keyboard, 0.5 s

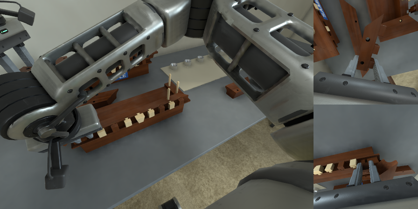R -189 304 180, -19 92 35, -88 0 -48, 19. L -365 207 326, 0 100 0, -5 0 -100, 39. Base. Head -24 46. Camera 1226, 0 72 69, 100 0 0

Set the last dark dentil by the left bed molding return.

R> f12 x19 L> x10
